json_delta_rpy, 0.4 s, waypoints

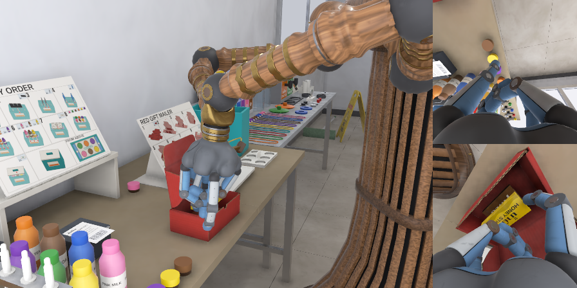R 559 -36 844, 7 -7 -100, 79 -61 10, 0, tips 0 35 115, 64 0 180, 0 -6 140, -66 0 180. L 615 296 959, 12 -1 -99, -99 5 -12, 0, tips 0 -35 115, 30 0 190, 0 7 140, -47 0 179. Base. Camera 744 1129 1377, -17 -94 -29, -98 18 0

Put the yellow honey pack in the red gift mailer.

{"right": {"position": {"x": 4.1, "y": -3.2, "z": -32.3}, "rotation": {"roll": 0.0, "pitch": -0.2, "yaw": 0.0}, "thumb": {"thumb_x": 0.0, "thumb_y": -1.0, "thumb_z": 5.0}, "index": {"index_x": -5.0, "index_y": 0.0, "index_z": -0.2}, "middle": {"middle_x": 0.0, "middle_y": -3.7, "middle_z": -6.8}, "ring": {"ring_x": 5.2, "ring_y": 0.0, "ring_z": -0.5}}, "left": {"position": {"x": 0.3, "y": -0.1, "z": -0.1}, "rotation": {"roll": 0.1, "pitch": 0.0, "yaw": 0.0}, "thumb": {"thumb_x": 0.0, "thumb_y": 0.2, "thumb_z": 6.3}, "index": {"index_x": 7.3, "index_y": -0.1, "index_z": 1.2}, "middle": {"middle_x": 0.4, "middle_y": 6.7, "middle_z": -10.5}, "ring": {"ring_x": -0.9, "ring_y": 0.0, "ring_z": 0.7}}, "base": {"forward": 0.1, "left": -0.1, "turn_left": 0.0}}
